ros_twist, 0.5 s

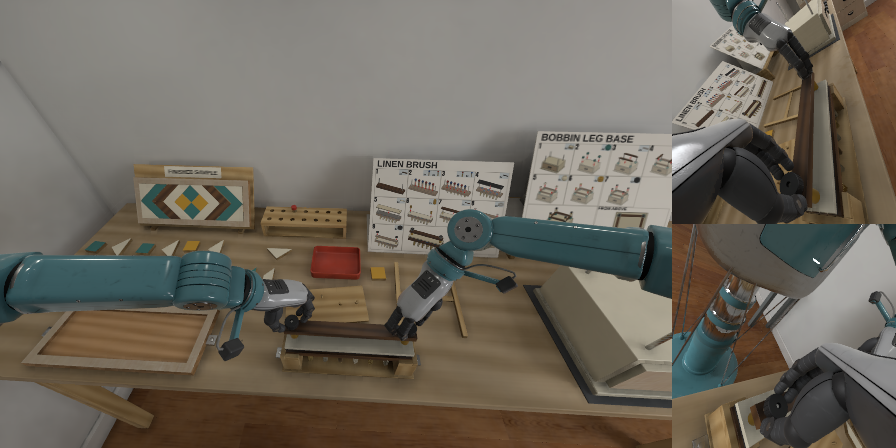R 391 -129 925, 0 -1 -100, -56 83 -1, 30, tips 15 24 125, 21 69 125, 4 69 125. L 388 106 926, 0 1 -100, -59 81 1, 30, tips 15 -23 124, 21 -69 125, 3 -68 125. Base. Camera 133 5 1426, 74 4 -67, 5 -100 0

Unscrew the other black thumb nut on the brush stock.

right_twist: {linear: {x: 0.000, y: 0.000, z: 0.000}, angular: {x: 0.00, y: 0.00, z: -1.24}}
right_gripper: {position: 0.030}
right_thumb: {thumb_x: 0.000, thumb_y: 0.000, thumb_z: 0.000}
right_index: {index_x: 0.001, index_y: 0.002, index_z: 0.000}
right_middle: {middle_x: 0.000, middle_y: 0.000, middle_z: 0.000}
left_twist: {linear: {x: 0.002, y: 0.001, z: 0.001}, angular: {x: 0.00, y: 0.00, z: -1.23}}
left_gripper: {position: 0.031}
left_thumb: {thumb_x: 0.000, thumb_y: 0.000, thumb_z: 0.000}
left_index: {index_x: 0.000, index_y: 0.000, index_z: 0.000}
left_middle: {middle_x: -0.001, middle_y: -0.001, middle_z: 0.002}
cmd_vel: {linear: {x: 0.000, y: 0.000}, angular: {z: 0.000}}
